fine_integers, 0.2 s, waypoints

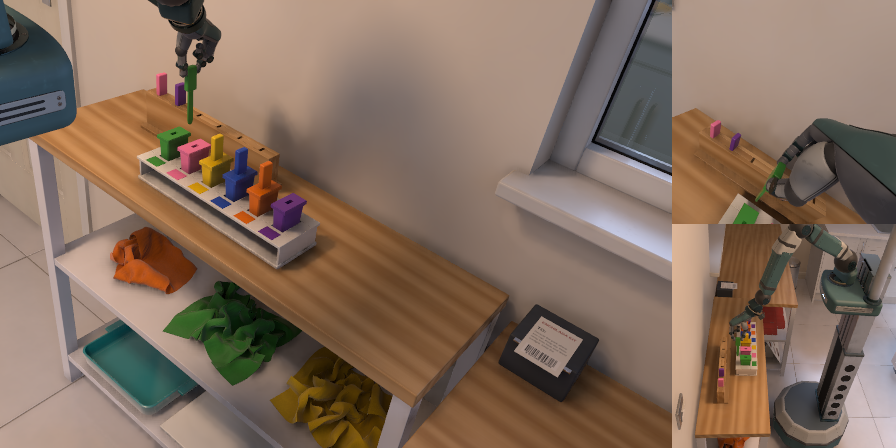R 562 236 231, -3 26 -97, 100 5 -2, 10, tips 15 28 124, 15 62 125, 7 45 62. Camera -194 -680 737, 67 46 -58, 64 -75 15
56202,23597,23103,-20223,-21177,-2496,1013,1520,2831,12367,1543,6183,12466,667,4506,6247

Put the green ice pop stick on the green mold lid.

53280,23317,22993,-20170,-21113,-2547,0,1646,4291,11913,1773,4740,11988,666,4509,6238
